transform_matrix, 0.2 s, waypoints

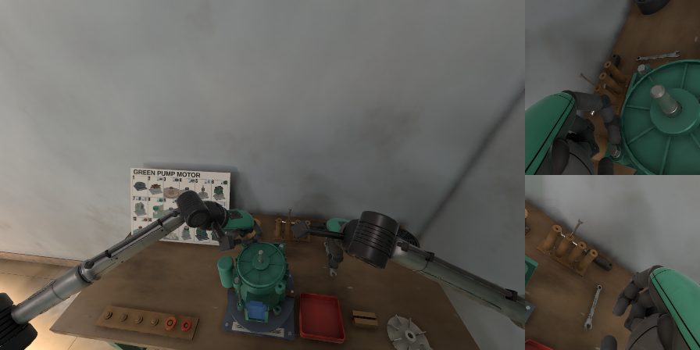R 399 -124 263, 0 -1 -100, 100 -9 0, 12, tips 17 28 106, 17 66 108, 6 43 74, -10 40 66, -21 39 60. L 438 102 212, 1 -1 -100, -71 71 -1, 1, tips 8 -35 106, 26 -57 108, 6 -44 70, -9 -41 62, -22 -41 56. Base. Camera 98 11 693, 82 9 -57, 11 -99 0
right matrix: 0.085 0.996 0.003 0.399 0.996 -0.085 -0.006 -0.124 -0.006 0.003 -1.000 0.263; gripper: 0.012; thumb: 0.017 0.028 0.106; index: 0.017 0.066 0.108; middle: 0.006 0.043 0.074; ring: -0.010 0.040 0.066; little: -0.021 0.039 0.060
left matrix: -0.706 -0.708 0.007 0.438 -0.708 0.706 -0.008 0.102 0.001 -0.011 -1.000 0.212; gripper: 0.001; thumb: 0.008 -0.035 0.106; index: 0.026 -0.057 0.108; middle: 0.006 -0.044 0.070; ring: -0.009 -0.041 0.062; little: -0.022 -0.041 0.056
base: 0.000 0.000 0.000

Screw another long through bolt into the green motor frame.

right matrix: 0.085 0.996 0.003 0.398 0.996 -0.085 -0.006 -0.124 -0.005 0.003 -1.000 0.263; thumb: 0.016 0.028 0.106
left matrix: -0.707 -0.707 0.007 0.437 -0.707 0.707 -0.007 0.101 0.000 -0.010 -1.000 0.211; gripper: 0.006; thumb: 0.019 -0.032 0.106; index: 0.018 -0.062 0.109; ring: -0.009 -0.041 0.061; little: -0.021 -0.041 0.056
